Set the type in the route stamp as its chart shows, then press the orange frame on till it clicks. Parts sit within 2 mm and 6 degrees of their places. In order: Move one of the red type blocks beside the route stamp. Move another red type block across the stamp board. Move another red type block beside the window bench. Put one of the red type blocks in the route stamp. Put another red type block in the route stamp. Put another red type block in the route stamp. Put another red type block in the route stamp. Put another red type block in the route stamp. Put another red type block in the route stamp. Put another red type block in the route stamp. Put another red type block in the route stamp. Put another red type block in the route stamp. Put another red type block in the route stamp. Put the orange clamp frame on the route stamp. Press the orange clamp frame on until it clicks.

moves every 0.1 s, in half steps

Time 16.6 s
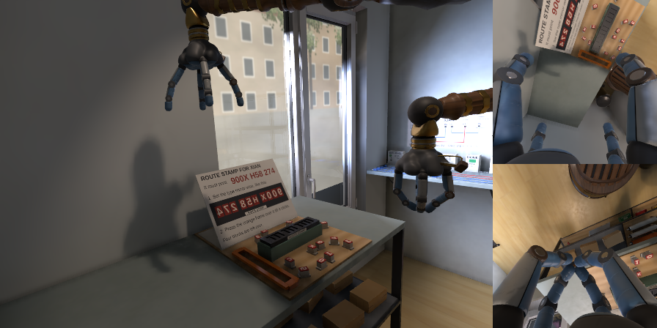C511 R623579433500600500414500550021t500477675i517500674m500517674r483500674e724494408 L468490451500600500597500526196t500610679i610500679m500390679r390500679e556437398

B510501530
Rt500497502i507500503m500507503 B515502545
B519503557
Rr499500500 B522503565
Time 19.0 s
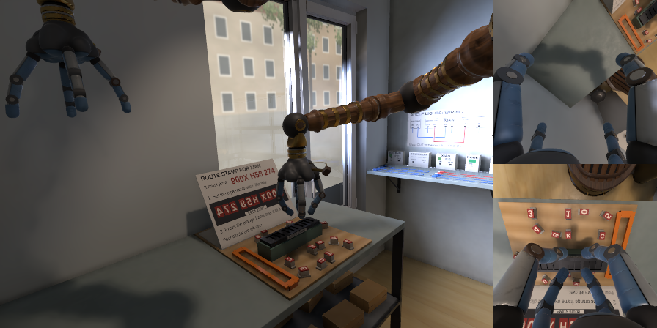C511 R536584456502600497400502509044t500468679i532500679m500532679r468500679e640496468 L402490400500600500577500563196t500610679i610500679m500390679r390500679e504437387

R416542547498498499500r499500500e408520505
R417544545500496500500e409522501
R417544545500496500500e407522496 L502498494
R417544545500498500500e403522491
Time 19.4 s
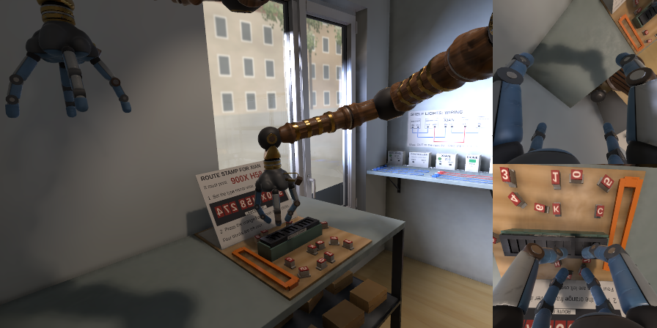C511 R518594466504600495400504506045t500468679i532500679m500532679r468500679e620500468 L402490400500600500577500563196t500610679i610500679m500390679r390500679e504437388

R417546545500498500500e403522486
R420548545500498500500
R428548541500498500500
R449544527
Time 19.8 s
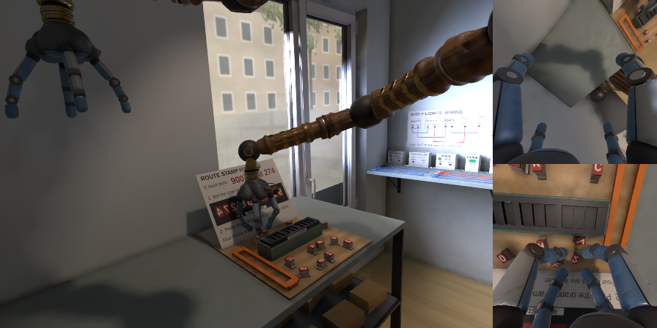C511 R502605476506600492400506505045t500468679i532500679m500532679r468500679e600505465 L401490400500600500577500563196t500610679i610500679m500390679r390500679e505437388

R473536512
R492518504
R500504500502500501500
R501498498
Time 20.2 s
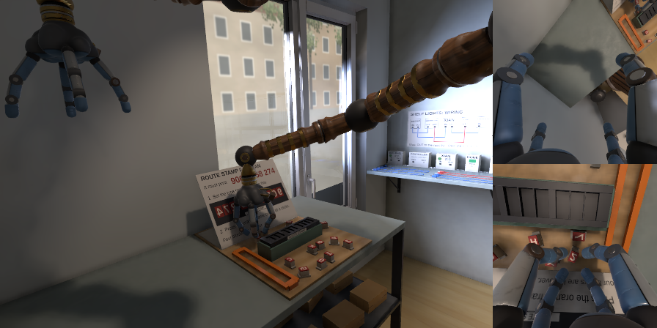C511 R500608477505600493400506505045t500468679i532500679m500532679r468500679e595508462 L402490400500600500577500563196t500610679i610500679m500390679r390500679e505436388

hold
hold
hold
hold
R500496497
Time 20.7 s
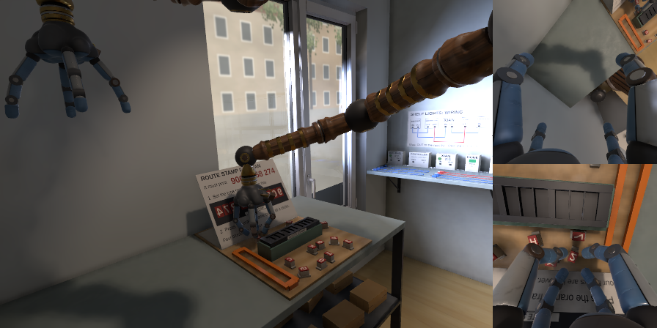C511 R500609477505600493400505505045t500468679i532500679m500532679r468500679e595508462 L402490400500600500577500563196t500610679i610500679m500390679r390500679e504436388

hold
hold
hold
R501514498
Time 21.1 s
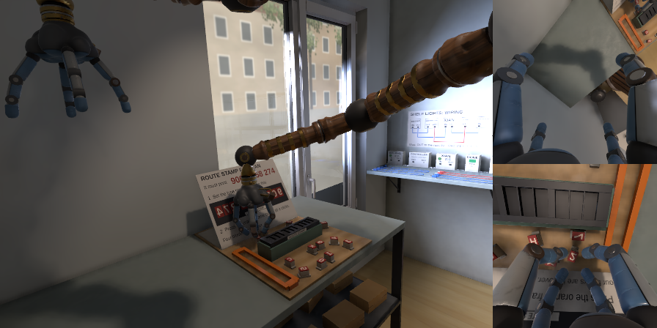C511 R499609477505600493400505505045t500468679i532500679m500532679r468500679e595508462 L402490400500600500577500563196t500610679i610500679m500390679r390500679e504436388

R501526498
R501528498e485512491
R501522498t500503500i497500500m500497500r503500500
R502512497503500500500t500506500i495500500m500495500r505500500
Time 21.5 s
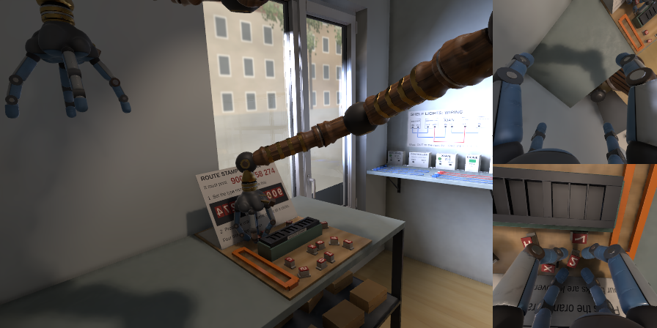C511 R500615477505600493400506505041t500469679i531500679m500531679r469500679e594510461 L402490400500600500577500563196t500610679i610500679m500390679r390500679e504437388

Ri495500500m500495500r505500500
R500498497t500506500i494500500m500494500r505500500
Rt500506500i494500500m500494500r505500500
Rt500506500i494500500m500494500r505500500
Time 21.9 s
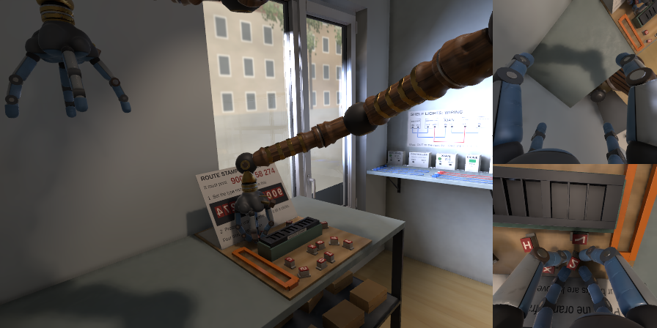C511 R500615477505600494400506505027t500477679i524500679m500524679r475500679e593511461 L402490400500600500577500563196t500610679i610500679m500390679r390500679e505437388

Rt500506500i494500500m500494500r506500500
Rt500506500i494500500m500494500r506500500
Rt500506499i498500499m500494499r501500499
Rt500500499m500494499
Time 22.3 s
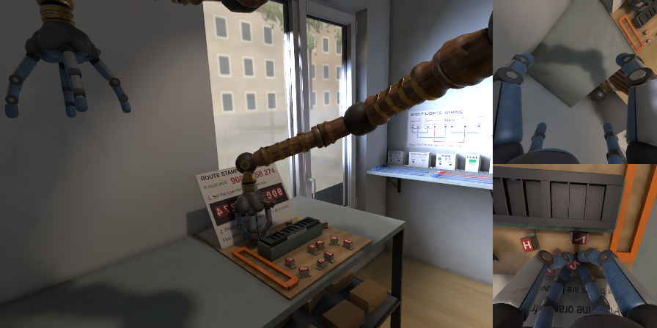C511 R500615477505600494400506505015t500483680i521500680m500518679r477500680e593511461 L402490400500600500577500563196t500610679i610500679m500390679r390500679e504437388

Rt500501499i496500499m500498500r503500499
Rt500505498i492500497m500495497r508500497
R502494497500498500500m500496497
R506476492500486500500
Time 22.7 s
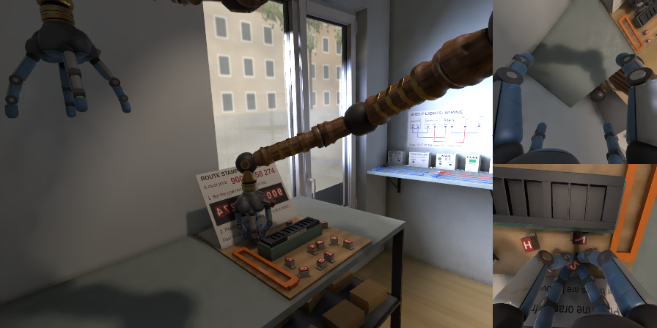C511 R500614477505600494400506503014t500483679i520501680m500517679r478500680e594511461 L402490400500600500577500563196t500610679i610500679m500390679r390500679e504437388

R513458487500468500500m500495497
R521448479500444500500i494499497e516468515
R530446470500424500500e524460518
R534448466500412500500e527460518
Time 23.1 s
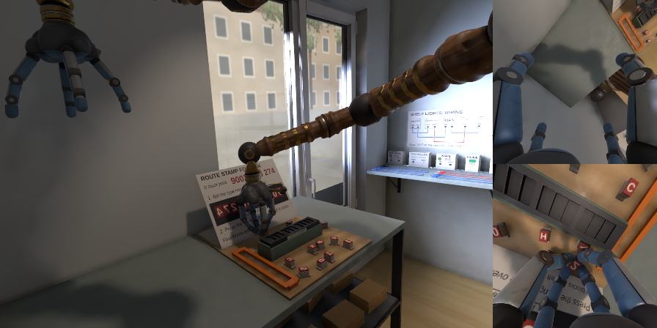C511 R505603472507600498409505458014t500483679i520501680m499517679r478500680e599504465 L402490400500600500577500563196t500610679i610500679m500390679r390500679e504436388

R538456464498410499500e526464515
R542470459498410499500e527468514
R544482456498410499500e529470512
R545492451498410499500e528478509
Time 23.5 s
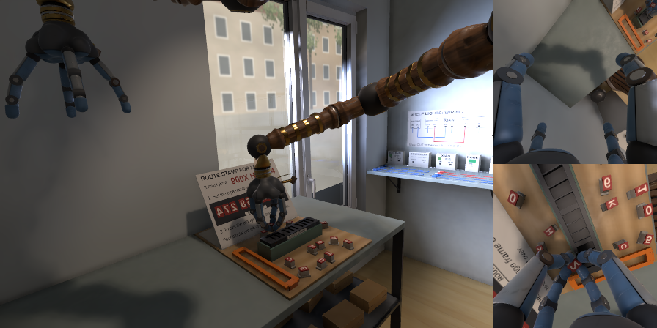C511 R514598464507600503457505410014t500483679i520501680m499517679r478500680e608495469 L402490400500600500577500563196t500610679i610500679m500390679r390500679e504437388

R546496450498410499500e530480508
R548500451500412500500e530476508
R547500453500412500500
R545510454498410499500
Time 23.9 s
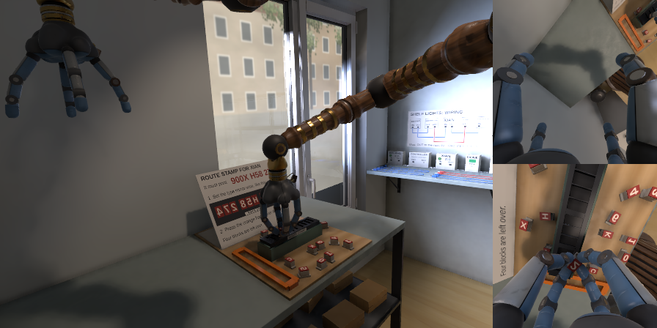C511 R524598454503600507524506403014t500483679i520501680m499517679r478500680e615490471 L402490400500600500577500563196t500610679i610500679m500390679r390500679e504436388

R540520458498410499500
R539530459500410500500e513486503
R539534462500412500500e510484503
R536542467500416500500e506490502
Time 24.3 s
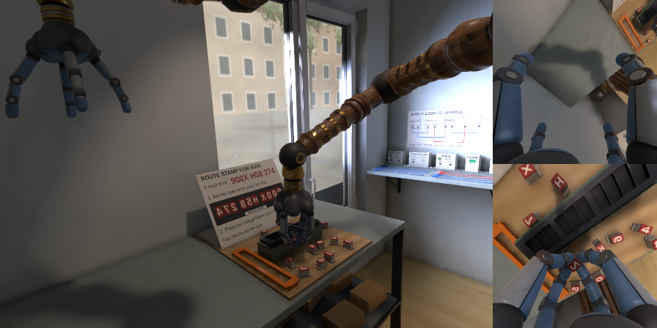C511 R532606446499600508579506440014t500484679i520501680m499517679r478500680e620486471 L402490400500600500577500563196t500610679i610500679m500390679r390500679e504437388

R530546470498424499500
R520542480498448499500i495500498
R510534490499474502500i498500499
R504518495t500496500i504500500m500504501r497500501
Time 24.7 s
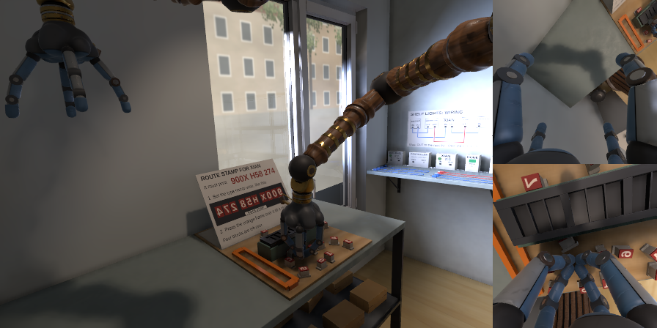C511 R536615443496600506595505469006t500487678i514500677m500513676r485500677e620487471 L402490400500600500577500563196t500610679i610500679m500390679r390500679e504437387

Rt500487501i512500502m500513502r489500502
R500498497500500500500t500482501i517500502m500518502r484500502
Rt500486501i514500502m500515502
hold
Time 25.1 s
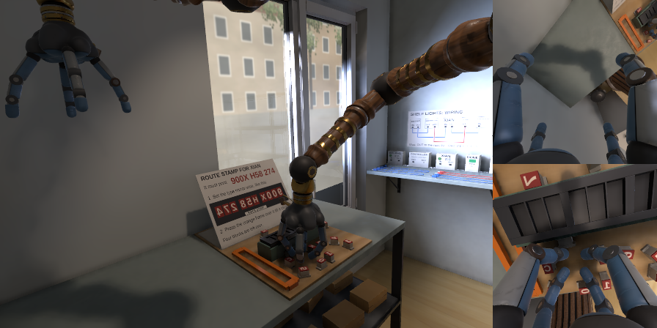C511 R536615442496600506595505469041t500469679i530500679m500530679r470500679e620488471 L402490400500600500577500563196t500610679i610500679m500390679r390500679e504437388

hold
hold
R500496497t500497501i502500500m500502500r498500500
R498478499500502500500
R496458505500504500500t500502500i496500500m500496500r503500500
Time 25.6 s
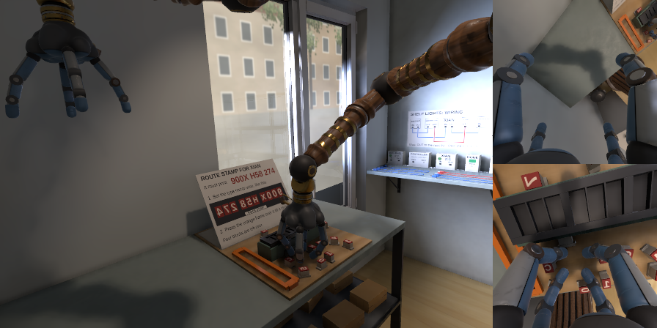C511 R536613443496600506595506469046t500467679i533500679m500533679r467500679e620487471 L402490400500600500577500563196t500610679i610500679m500390679r390500679e504437388

R486446522499516502500t500503499i495500499m500495499r504500499
R473442542499530504500t500504498i494500498m500494498r505500498
R460454562498540506500t500501500i499500500m500499500r501500500
R451470576498546509500t500502500i496500499m500497499r503500499
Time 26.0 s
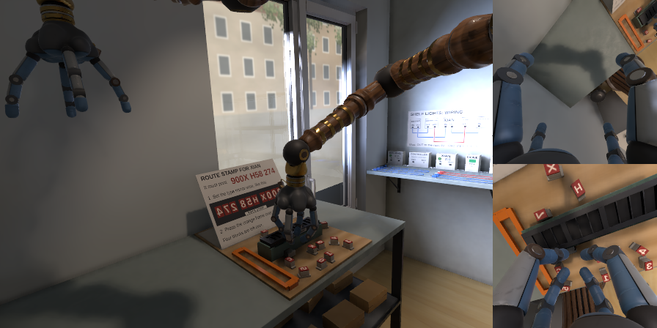C511 R531602452494600506587508451037t500471678i528500678m500528678r471500678e623482472 L402490400500600500577500563196t500610679i610500679m500390679r390500679e504437388

R447484583498550509500t500502500i497500499e488514499
R444492586500552510500t500499500i499500500m501500500r499500500
R443498585503552510500t500499501i503500501m500502501r498500502
R445504584503552510500
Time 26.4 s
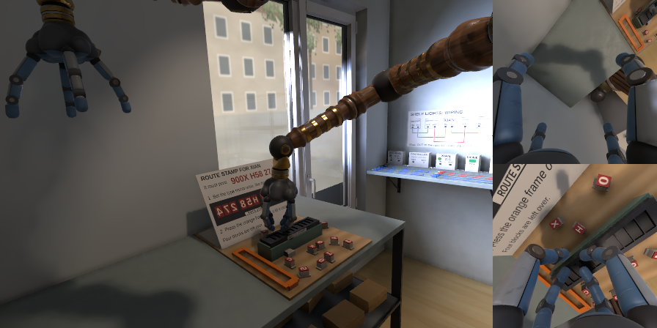C511 R519600471491599508560512421037t500471678i527500678m500527678r471500678e620486471 L402490400500600500577500563196t500610679i610500679m500390679r390500679e504437388

R448516581504550508500r500500501e458532493
R454530570504544508500
R467536546505530506500
R483534522505516504500
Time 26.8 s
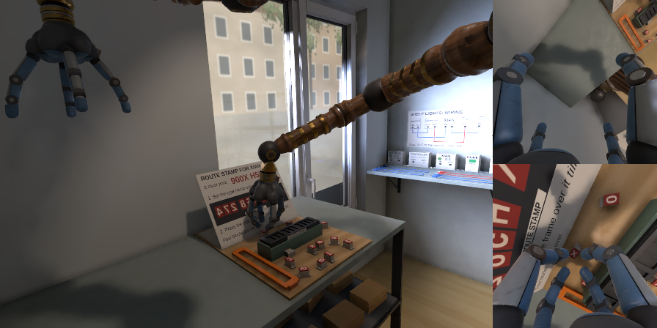C511 R509606486489599512532515406037t500471679i529500679m500528679r471500679e612493470 L402490400500600500577500563196t500610679i610500679m500390679r390500679e504437388

R495518506
hold
R501498496
hold
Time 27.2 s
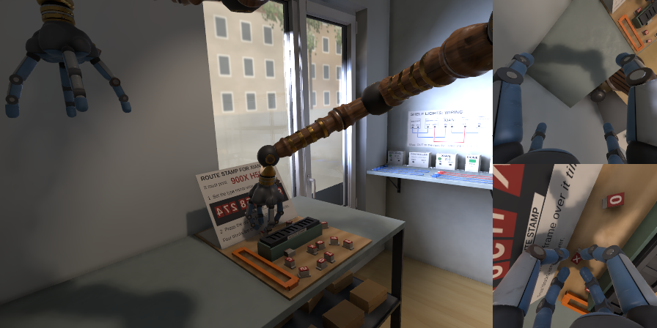C511 R508608488489598513530516406037t500471679i529500679m500528679r471500679e611495469 L402490400500600500577500563196t500610679i610500679m500390679r390500679e505436388

hold
hold
R499512494
R502524491
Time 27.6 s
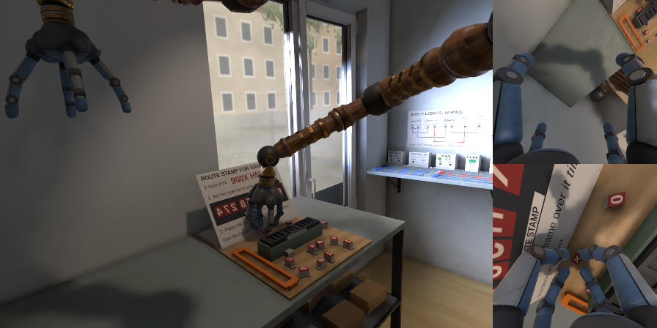C511 R508609488489598514530516406037t500471679i529500679m500528679r471500679e611496469 L402490400500600500577500563196t500610679i610500679m500390679r390500679e504437388

R502528491
R501524496
hold
R500502497503500500500
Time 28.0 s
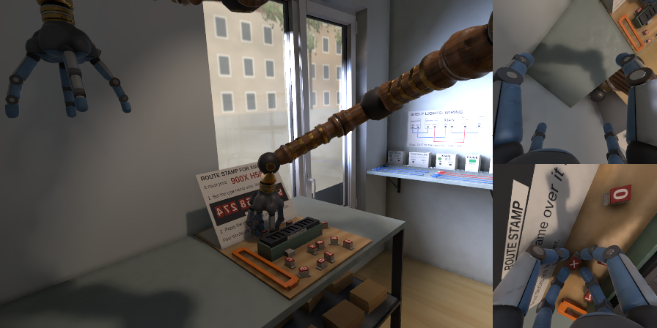C511 R508615487489598513530516406037t500471679i529500679m500528679r471500679e610499468 L402490400500600500577500563196t500610679i610500679m500390679r390500679e504437388

Rt500503500i498500500m500498500r503500500
Rt500506500i496500500m500496500r506500500
Ri495500500m500495500
Rt500506500i495500500m500495500r506500500
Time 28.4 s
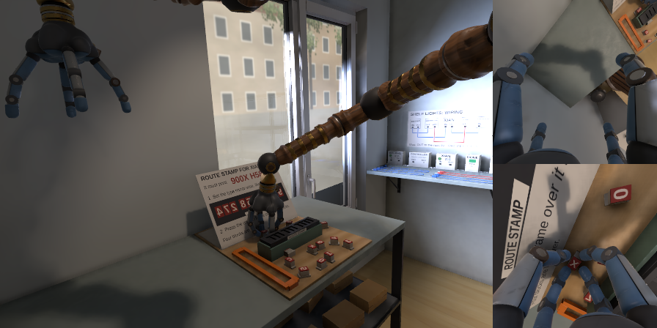C511 R508615487489598515530517406029t500476679i525500679m500525679r476500679e610499468 L402490400500600500577500563196t500610679i610500679m500390679r390500679e504437388

Rt500506500i495500500m500495500r506500500
Rt500506500i495500500m500495500r506500500
Ri499500500m500495500r501500499
Rt500500499i500500499m500495500
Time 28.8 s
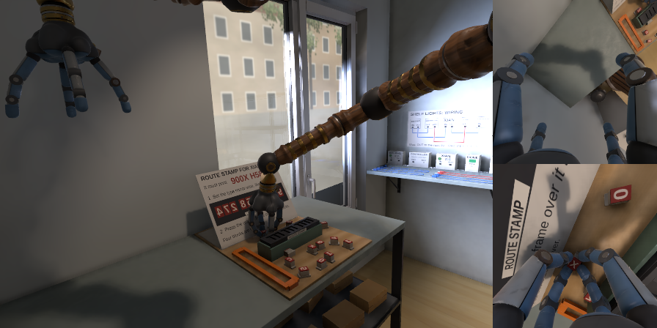C511 R508615487489598515530517406018t500481680i523500680m500519679r479501680e610499468 L402490400500600500577500563196t500610679i610500679m500390679r390500679e504437388

Rm500495500
Rt500502499i498500499m500499499r502499499
Rt500506498i494500497m500497497r506500497
Ri494500498
